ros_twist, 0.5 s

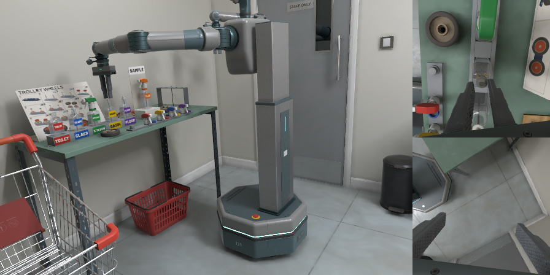R 512 -327 1217, 0 0 -100, 79 -61 0, 125. L 597 617 1028, 0 0 -100, 97 23 0, 24. Base. Camera -933 1627 1222, 62 -74 -26, -78 -62 -8

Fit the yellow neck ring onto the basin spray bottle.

right_twist: {linear: {x: 0.000, y: 0.000, z: 0.000}, angular: {x: 0.00, y: 0.00, z: 0.00}}
right_gripper: {position: 0.125}
left_twist: {linear: {x: -0.082, y: -0.230, z: 0.016}, angular: {x: 0.00, y: 0.00, z: -0.12}}
left_gripper: {position: 0.031}
cmd_vel: {linear: {x: 0.000, y: 0.000}, angular: {z: 0.000}}
